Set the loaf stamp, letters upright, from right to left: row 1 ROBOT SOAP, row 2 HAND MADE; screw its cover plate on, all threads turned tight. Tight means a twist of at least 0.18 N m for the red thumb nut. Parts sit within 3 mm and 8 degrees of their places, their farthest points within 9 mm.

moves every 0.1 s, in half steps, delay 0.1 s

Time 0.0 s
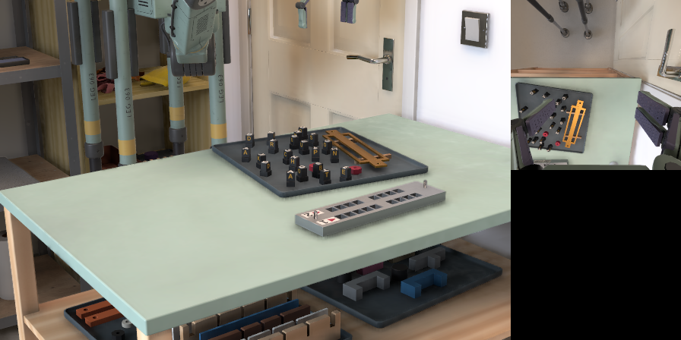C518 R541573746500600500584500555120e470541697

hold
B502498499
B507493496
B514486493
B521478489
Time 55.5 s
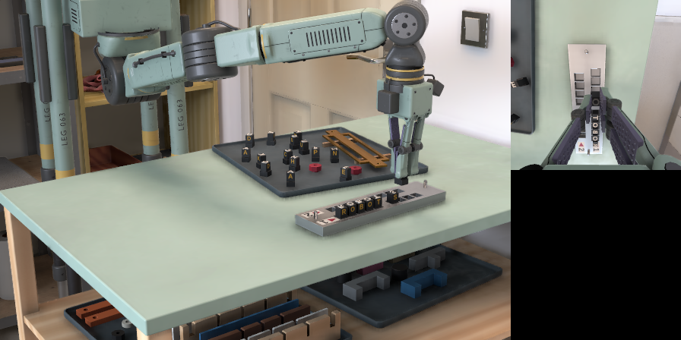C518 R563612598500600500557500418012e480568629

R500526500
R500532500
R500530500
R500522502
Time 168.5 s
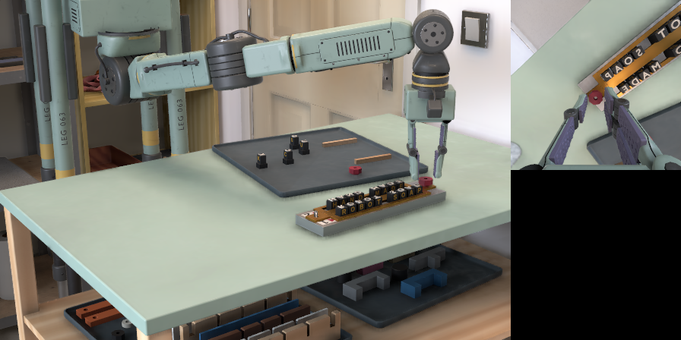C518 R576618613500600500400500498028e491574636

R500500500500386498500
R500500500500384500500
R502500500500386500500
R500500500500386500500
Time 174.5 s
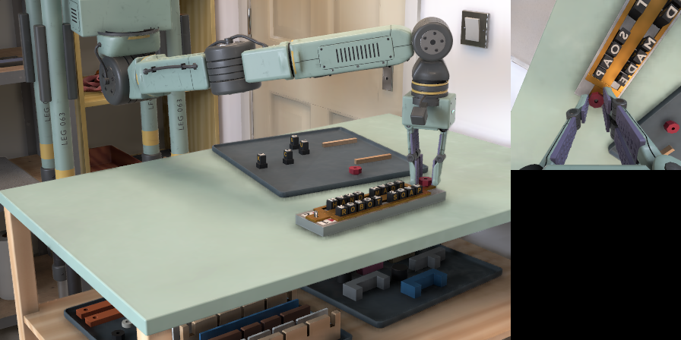C518 R577622614500600500410500543023e490575635

R499510498500520500500
hold
hold
hold
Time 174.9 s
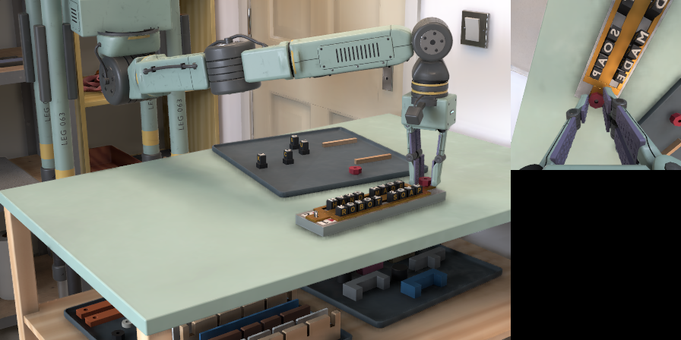C518 R577622613500600500415500553023e490575635

R499510498502512500500
R499510498502520500500
R500510498500526502500
R500510500500524502500
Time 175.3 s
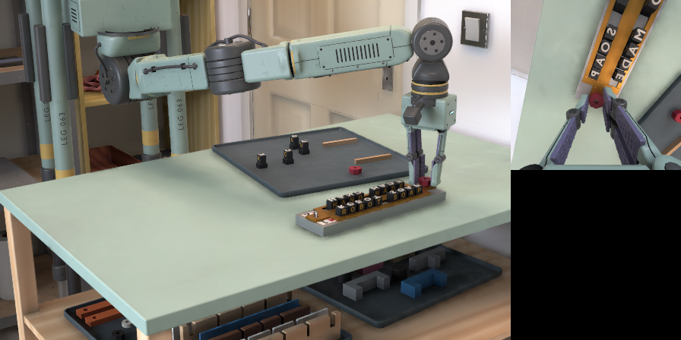C518 R577622613501600501418500558023e490575635

R500510500500516500500
hold
hold
R500510500500510502500
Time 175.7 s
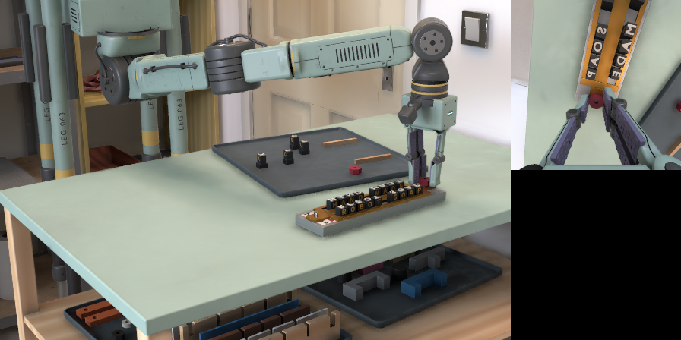C518 R576622613500600500425500566023e490575635

R500510500500516502500
R500510500500520500500
R500508500502518500500
R500508500502512500500
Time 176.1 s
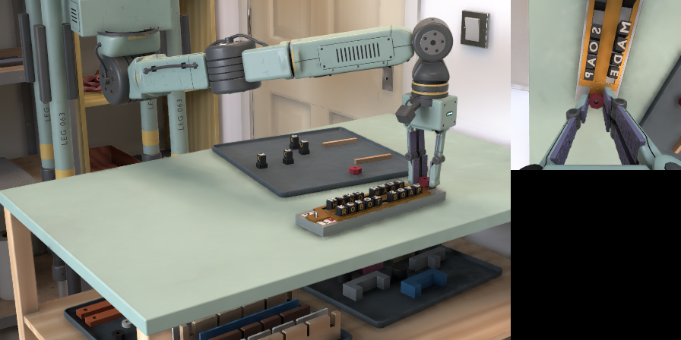C518 R576622613500600500432500573023e490575635

hold
hold
R500508500500510500500
R500508500500516500500
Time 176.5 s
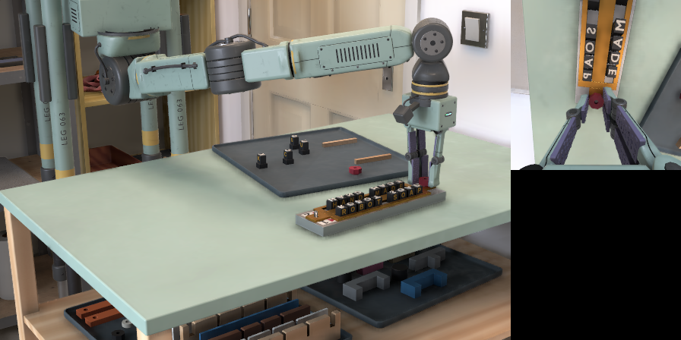C518 R576622613500600501434500575023e490575635

R500508500500520500500
R500508500500518502500
R502508500500512502500
R502508500500506500500
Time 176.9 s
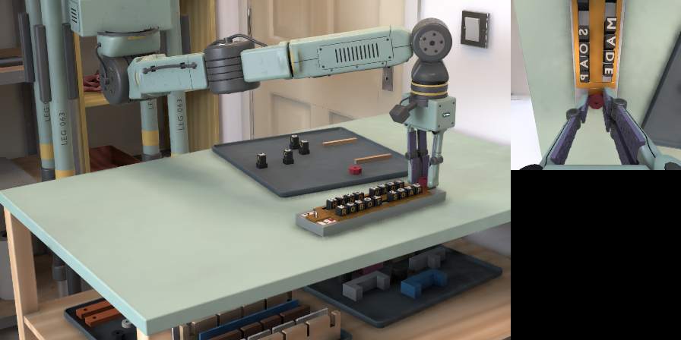C518 R576622613500600500443500582023e490575635

hold
hold
R502508500500514500500
R502508500500526500500
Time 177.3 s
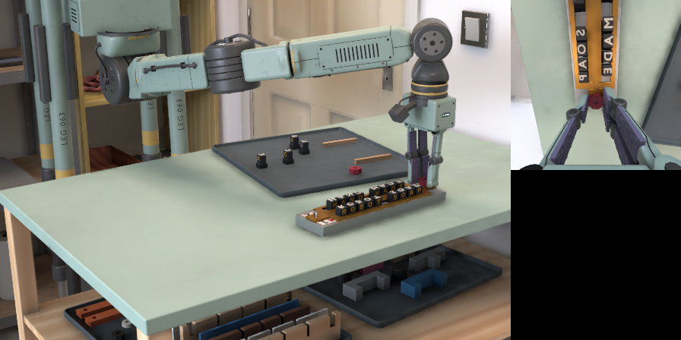C518 R576622613500600500445500584023e490575635

R502508500500532500500
R502508500500530500500
R502508499500522500500
hold
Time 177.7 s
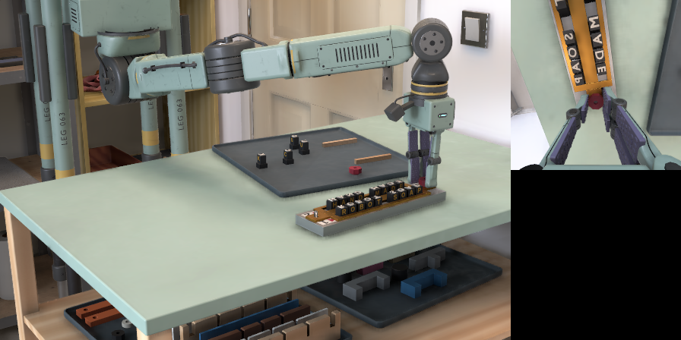C518 R576622613500600500461500592023e490575635

hold
R502508499500510500500
R502508500500518500500
R502508499500522500500
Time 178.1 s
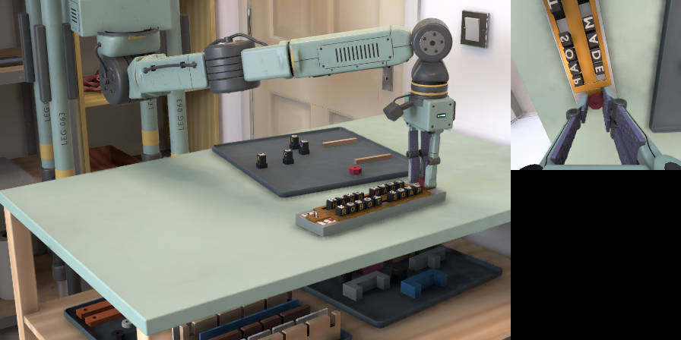C518 R576622613500600500465500594023e490575635

R502508499500520500500
R502508499500514500500
hold
hold
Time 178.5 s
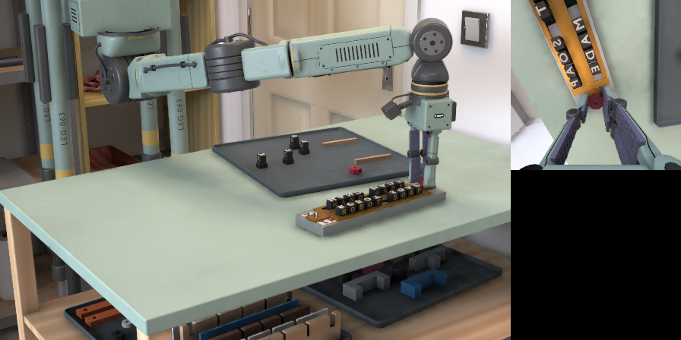C518 R576622613500600500475500597023e490575635

R502502499
R502496499500504500510
R502494499500504500505
hold
hold
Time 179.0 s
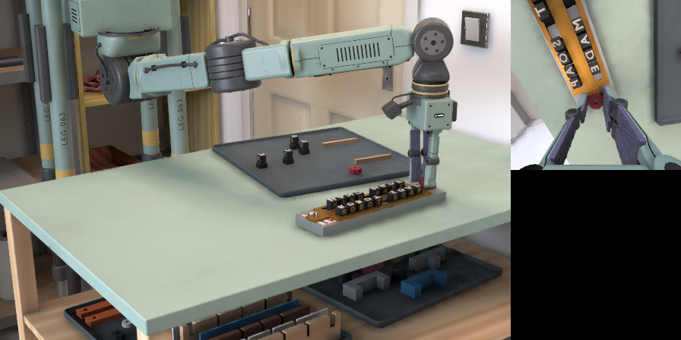C518 R576622613500600500477500597028e490575635

R500498500
R500488502
R500474502500498500500
R494462509500490500500
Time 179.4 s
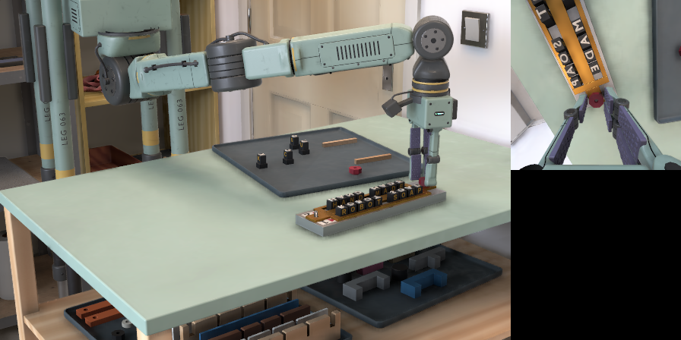C518 R576620613500600500478500597028e490574635

R486460517500478500507
R469472536500458500500
R453486553500438500500
R441496568502418500500
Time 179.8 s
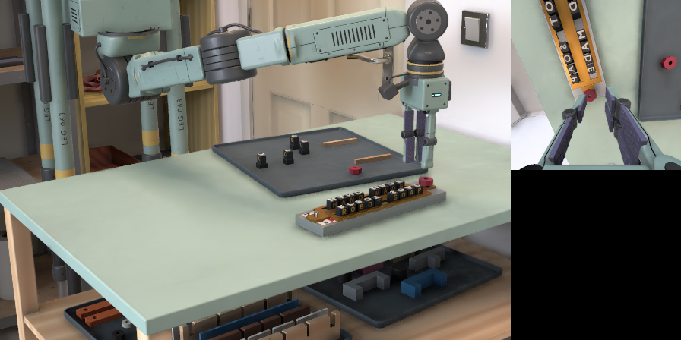C518 R573613617500600500462500593034e486570633

R432500581502404500500e426506456
R428504586502400500500e431512461
R432510581502404500500e444516468
R441516568501418502500e458512478
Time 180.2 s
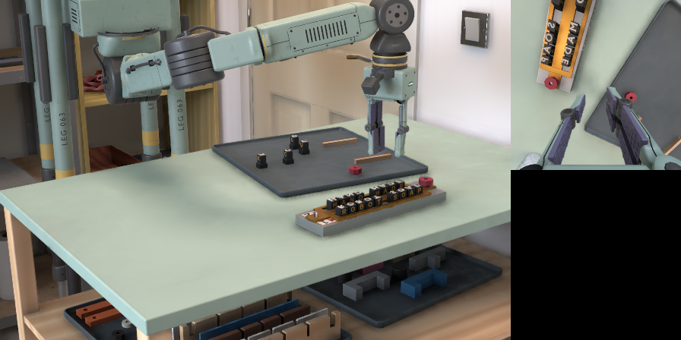C518 R558613635501600499410501544035e468571622

R454518555501434502500e464494487
R468516540501454502500e475488494
R480512526502470500500e484494496
R491506512
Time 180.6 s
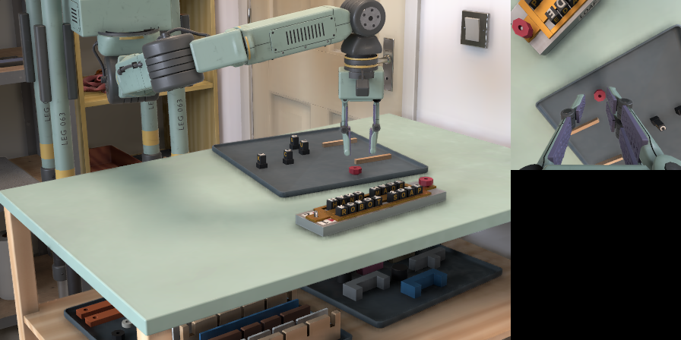C518 R549616644500600499400500505035e463570620

R497502503502496500500
R500500500
hold
hold
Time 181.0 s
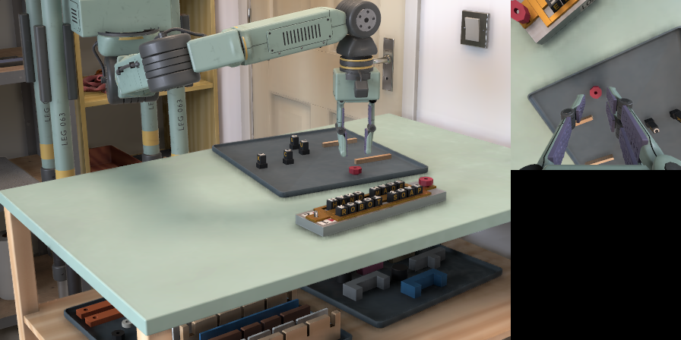C518 R548617646500600500400500499035e462570620

hold
hold
R500502500
hold
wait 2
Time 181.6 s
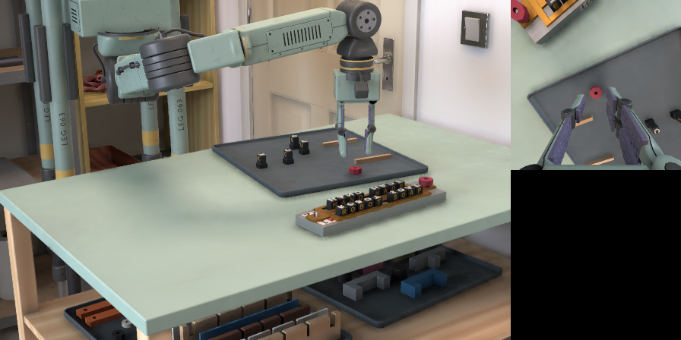C518 R548617646500600500400500499035e462570620

R500516500
R500530500
R500536500
R500534500
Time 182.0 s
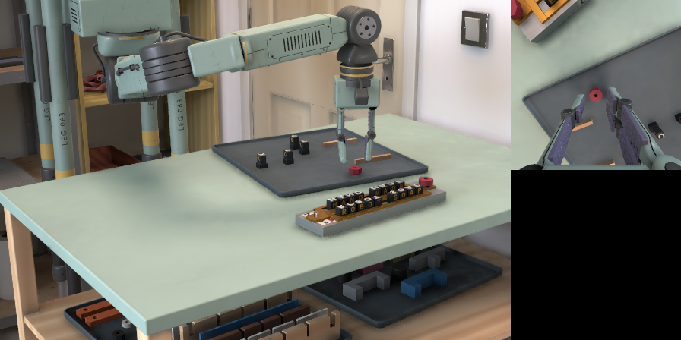C518 R548622646500600500400500499035e462572619

R500526500
R500518500
R500508500
hold
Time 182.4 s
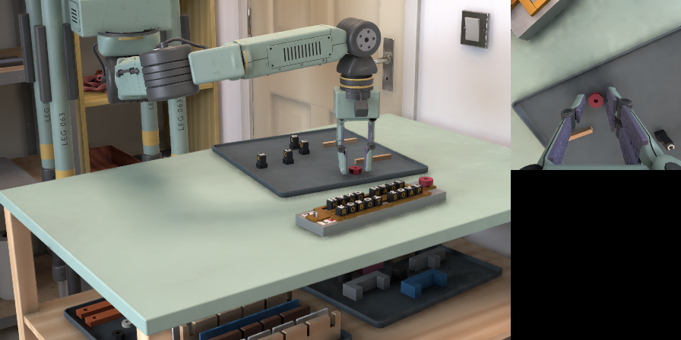C518 R548626646500600500400500499035e462574619

hold
R500500500500498500477
hold
hold
hold
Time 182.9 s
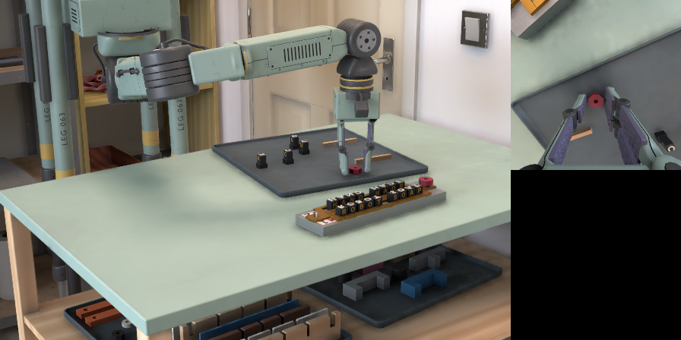C518 R548626646500600500400500498028e462574619

hold
hold
hold
hold
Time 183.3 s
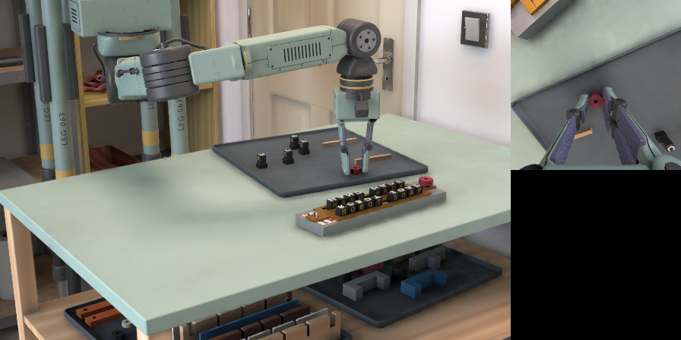C518 R548626646500600500400500498023e462574619

hold
hold
R500484500
R500466500
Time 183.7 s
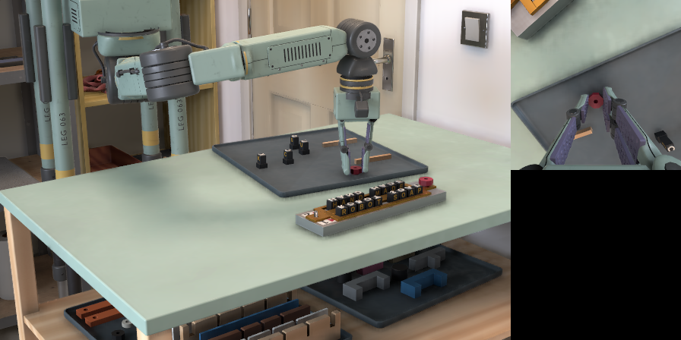C518 R548626646500600500400500498023e462574619

R500446498500498500500
R499438496500492500500
R495448486500476500500
R491468475500458500500
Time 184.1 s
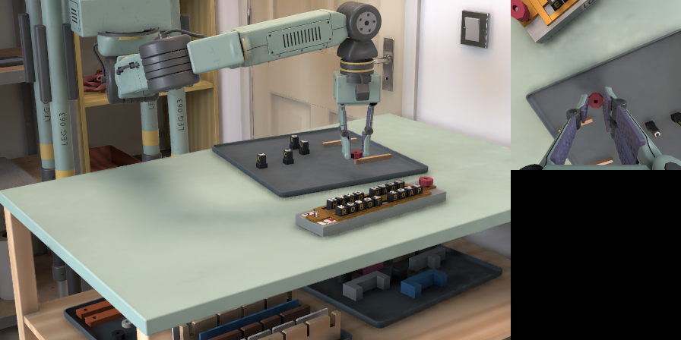C518 R548616645500600500400500496023e462569620

R485486459500434502500
R481496448500416500500e475498492
R481500442500406500500e471500491
R479500440500402500500
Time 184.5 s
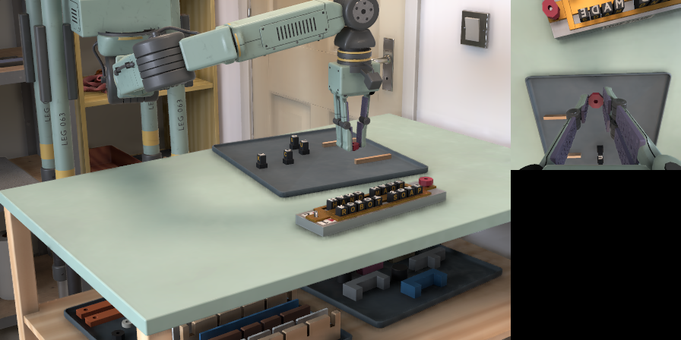C518 R545612636500600500415500447023e457569619

R479502442500400500500e475504492
R479500442500398500500e472492496
R478498444500400500500e474496496
R479500442500400500500
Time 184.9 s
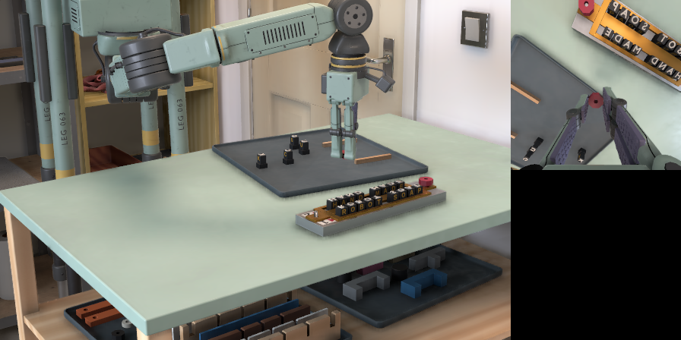C518 R541612625500600501462500407023e453569617

R479502442500400500500e476498496
R479500442500400498500e478494497
R480498444499400498500
R481502442498400500500
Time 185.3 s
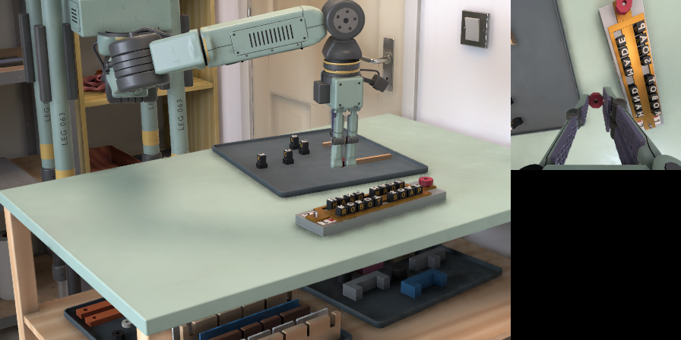C518 R537612613500600501533501406023e449569617

R481506442498400500500
R478506444500400500500e484492500
R477508441500400500500e485490501
R479506442498400500500
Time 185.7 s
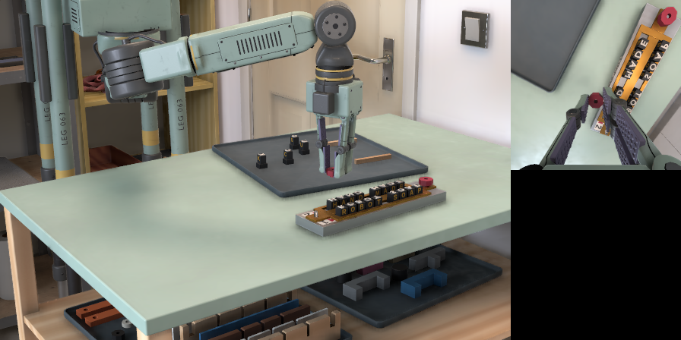C518 R532613599500600501591500459023e445570616

R481510442500400500500
R479510440500398500500
R478510444500402500500
R479508448498408500500
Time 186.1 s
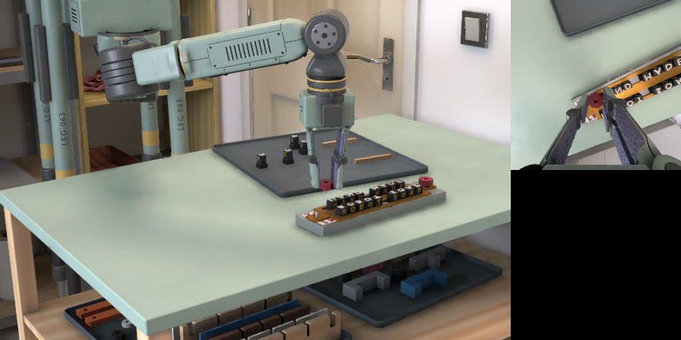C518 R529614588500600501598500521023e445573615

R482506453498416500500
R486506462498432500500
R491504475498454500500
R495502485500472500500
